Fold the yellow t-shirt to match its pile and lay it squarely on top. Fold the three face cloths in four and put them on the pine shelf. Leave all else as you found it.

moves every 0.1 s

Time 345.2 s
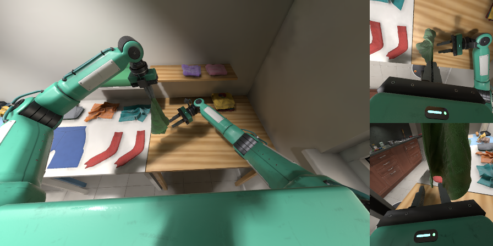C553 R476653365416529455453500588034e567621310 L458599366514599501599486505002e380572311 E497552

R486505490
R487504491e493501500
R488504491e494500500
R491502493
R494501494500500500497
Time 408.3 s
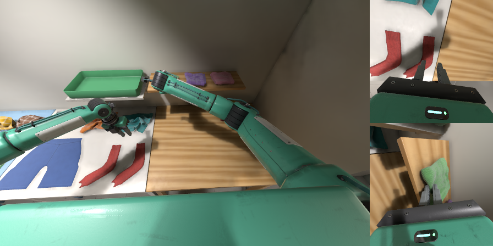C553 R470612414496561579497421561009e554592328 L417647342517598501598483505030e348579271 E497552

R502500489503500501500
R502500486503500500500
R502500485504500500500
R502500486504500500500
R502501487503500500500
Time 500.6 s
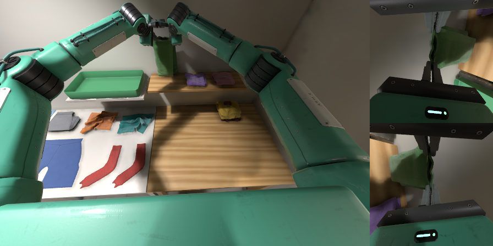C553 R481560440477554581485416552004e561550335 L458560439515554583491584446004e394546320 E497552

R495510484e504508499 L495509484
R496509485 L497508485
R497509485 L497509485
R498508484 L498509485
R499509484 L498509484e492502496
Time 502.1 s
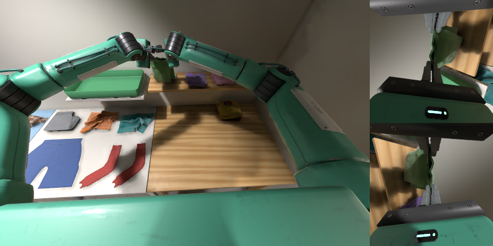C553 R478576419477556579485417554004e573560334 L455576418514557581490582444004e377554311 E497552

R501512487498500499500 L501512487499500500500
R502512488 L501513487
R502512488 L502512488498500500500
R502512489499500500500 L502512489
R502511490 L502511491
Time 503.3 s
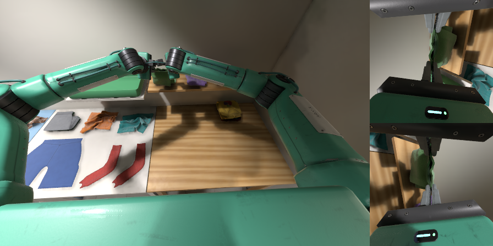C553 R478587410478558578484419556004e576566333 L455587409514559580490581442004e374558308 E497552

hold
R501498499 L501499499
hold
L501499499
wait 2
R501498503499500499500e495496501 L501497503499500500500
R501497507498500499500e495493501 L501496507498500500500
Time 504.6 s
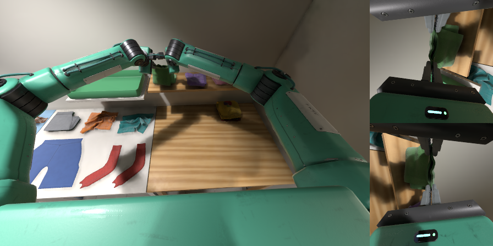C553 R478586419479564574482423561004e570562334 L455586418513564576489577437004e380556312 E497552

R501504514497500499500 L501504514497500501500
R501507514497500499500 L500507513497501500500e514500509
R501509514497499499500 L500509514497501500500e514501508
R501510513497499499500 L501510513497501501500
R501511512497499499500 L502512512496500501500
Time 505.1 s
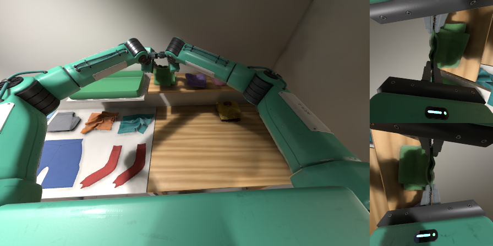C553 R478592428479569569480428566004e564563335 L455592427514568572487573433004e386558316 E497552

R502512511 L501512512497500501500
R501511511498500499500 L501511511498500501500
R501512510497500499500 L501512510498500500500
R501512509 L501513509498500500500
R501513509498500500500 L500513509498500501500
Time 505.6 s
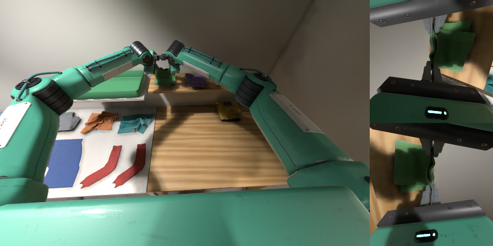C553 R478599435479572566479431569004e558565334 L455599433514572568487570430004e393560319 E497552

R502513508498500499500 L501513508498500501500
R501514507 L501513508498500500500
R501514506499500500500 L501514507498500500500
R501513505499500500500 L501514506
R501511504 L501512504
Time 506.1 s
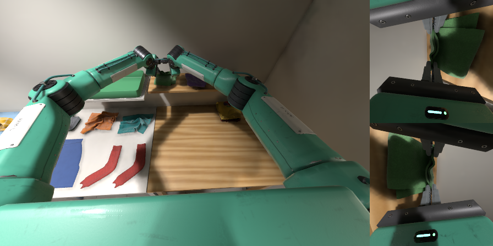C553 R478607439480574564478433571004e551568334 L455607438513574566486567428004e399564322 E497552

R501509503499500499500 L501509502
R501506501 L500506501499500501500
R501503499
hold
hold
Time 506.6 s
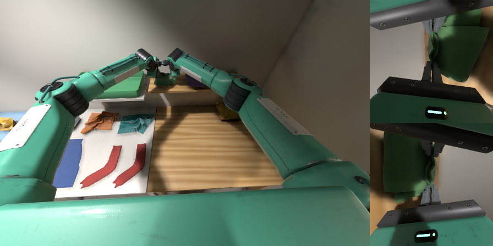C553 R478611441480574564478433571004e548569333 L455611440513574566486567427004e401565322 E497552

L501499498
hold
hold
hold
R502499497
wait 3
R501497498 L501498498500500500509
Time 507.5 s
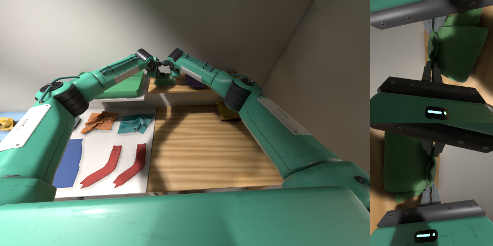C553 R478611441480574564478433571004e548569333 L455611440513574566486567427004e401566322 E497552

R501496498500501500510 L501497498500500500510
R502495498500501500507 L500496498500500500506
R502496497500500500512 L500495499500500500505
R501496498 L501495499
R501496498500500500505
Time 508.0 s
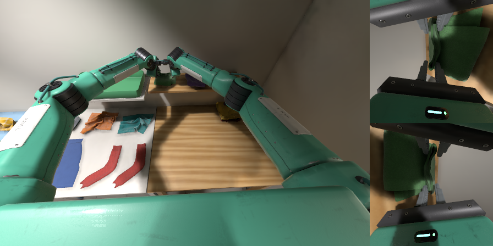C553 R478610441481574564478433571019e549569333 L455609440513574566486567427019e401565322 E497552

R501497499 L501498499
R501498501 L500498501501500500500
R501498504501500501500 L501498504
R500498506 L501499506501500500500
R500499507 L501499508
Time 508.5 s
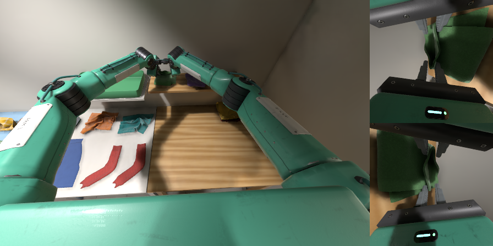C553 R478609443480574564479433571020e546568333 L456609442513574566486568428019e403565323 E497552

R500498507501500500500 L499499508
R501498506 L500499506
R502498503 L500499504501500500500
R501498500 L501498502
L501498499
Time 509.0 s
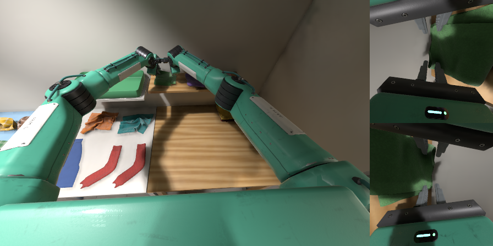C553 R478609447480574565478432570020e539567332 L455609446513573567486568428019e407565324 E497552

hold
hold
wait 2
R502499496
hold
R503498496
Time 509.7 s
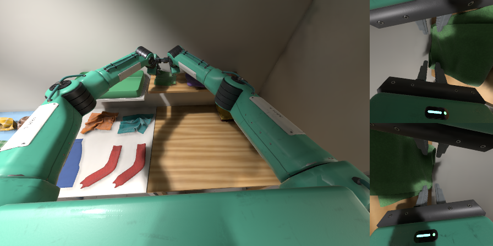C553 R478609447480573565478432570020e539567332 L455609446513573567486568428019e407565324 E497552

hold
hold
hold
R501490496501500501503 L500491498501500500503
R502482496502500501506 L500482497502500500506
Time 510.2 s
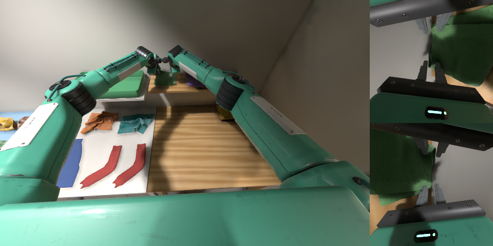C553 R478608447480573565479432570023e541567332 L455608446513573567486569429019e406565324 E497552

R504475495503500501500 L499474495503499499500
R505474491503500501500 L498471492503499499507
R508477485503500501500 L496473485502500500500
R511480478 L496477478502500500500e479490493
R515483472501500501500 L494479471e472492488
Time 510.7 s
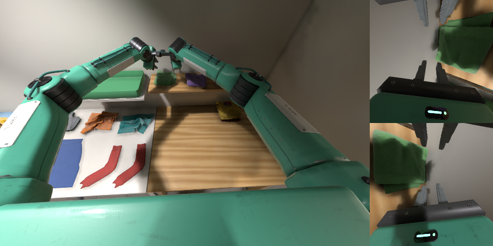C553 R481596441479570569480428567026e555565334 L453595440513569571487572432026e397560321 E497552

R517485466502500501504e542499500 L493481466502500500503e468493487
R518489463 L493485463502501499500
R519491463501499500500 L492488462
R519495466501499500500 L491492463501500500500
R518498469 L491496465501500500500
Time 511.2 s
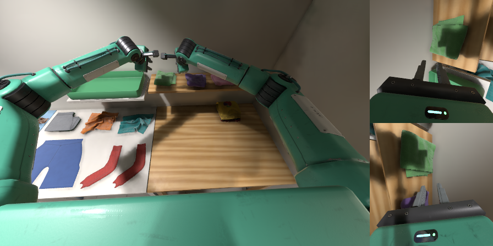C553 R490591424478567571480426564030e578565333 L448588422514567573487574434029e379558312 E497552

R518500471500500501500 L492499468
R519501471 L491500468
R519500471 L491499468e482499485
R520500472 L490500467e481499483
R520501472 L489500467e480500481
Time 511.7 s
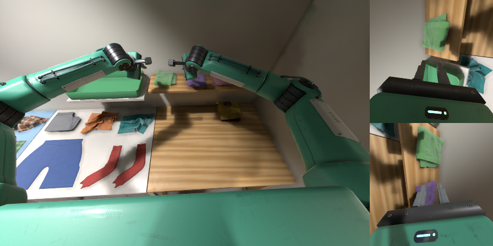C553 R499591408478566571481425564030e594568328 L443588405514567573488574434029e366558301 E497552

R521502473e525499490 L489500468e481501482
R521502473e525499489 L489500468e482501481
R522502473 L489501467e483501480
R523505472 L488502467e482500478
R523505473 L488502467
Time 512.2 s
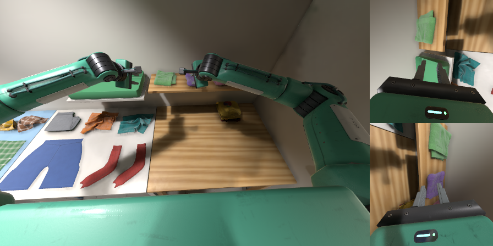C553 R511592394478566571481425564030e609568322 L436589388514567573487574434029e355557289 E497552

R521506476 L489502469
R519506479 L489503472
R515505483 L491502479
R511503488 L494501485
R506502494 L498501492
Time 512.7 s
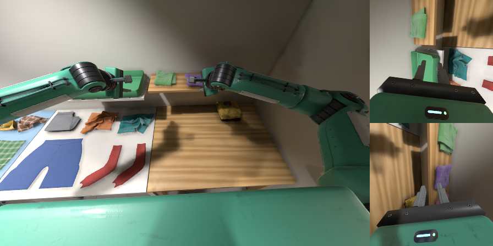C552 R520595384478567571481425564030e619570315 L431590375514567573487574434029e348558279 E497552

hold
hold
L500499499
hold
hold
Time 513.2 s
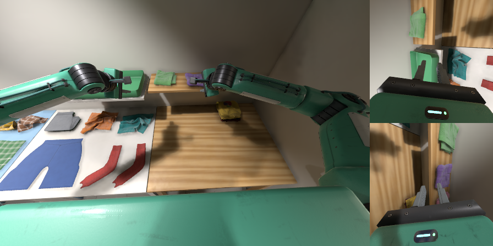C553 R520595384478567571481426564030e619570315 L430590375514567573487574434029e348558279 E497552

hold
R500499500 L500498498
hold
hold
L501499499
hold
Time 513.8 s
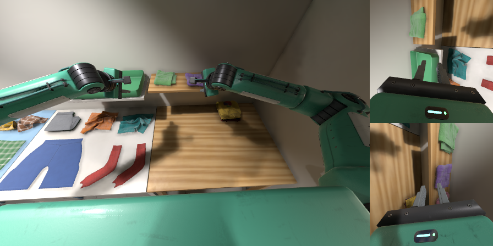C553 R520595384478567571481426564030e619570315 L430590375514567573487574434029e348558278 E497552

R500502496500500500505 L501502496500500500505
R498507491499500500500 L501507491
R496514484498501499513 L501514485499499500514
R495520478498501499500 L502521479498499501500
R494524475498501499509 L502525476498499501521
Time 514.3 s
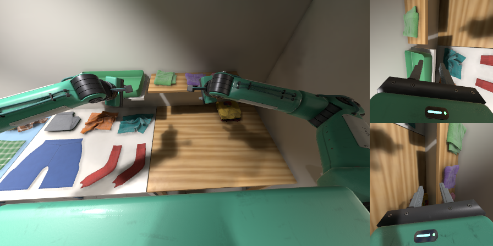C553 R518601379479568570480427566043e618573315 L431596369513568572488573433043e347560276 E497552

R494526475498501500500 L502525475498499500500
R494526474498501500509 L502526474497499500509
R494526474497501499500e497512499 L502526474497500501500
R494526474497501499509e494511500 L502526475498500501509
R494526474498501499500 L502526475498499500500
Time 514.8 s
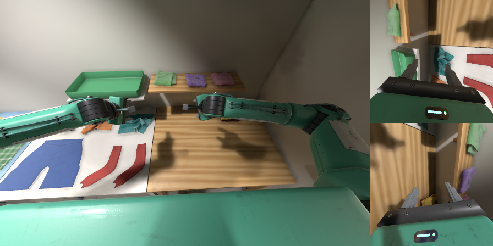C552 R514617364481572567481431569070e616581314 L431613355512572569488570430070e345565271 E497552

R494524475498500499507 L502524476497499500507
R495522478498500499500 L502522478
R496518482498501500503 L502518482498500501503
R497513486 L502513486
R498508490499500500500 L501508491499499500500
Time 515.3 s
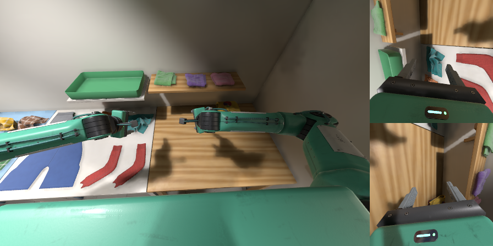C552 R511628355483574565481433572080e613588314 L432623345511574566488567427080e344569268 E497552

hold
R501500498
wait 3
L501499499
R501500500
L501500500
hold
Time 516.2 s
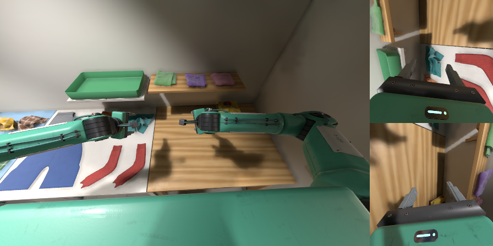C552 R512628354483574565481433572080e613589313 L432623345510574566489567427080e344569268 E497552

hold
hold
hold
hold
hold
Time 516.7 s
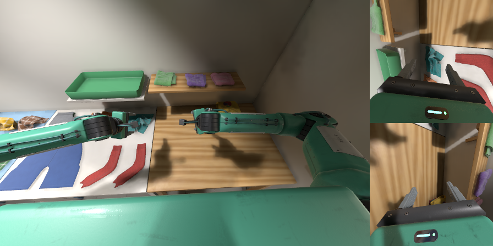C552 R512628354482574565481433572080e613589313 L432623345510574566489567427080e344569268 E497552

hold
hold
hold
hold
hold
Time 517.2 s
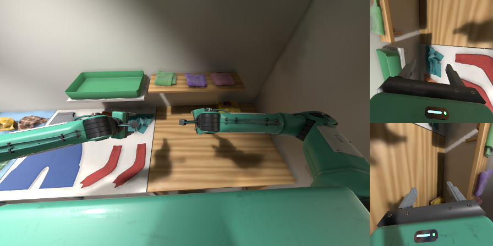C552 R512628354482574565481433572080e613589313 L432623345510574566489567427080e344569268 E497552

done
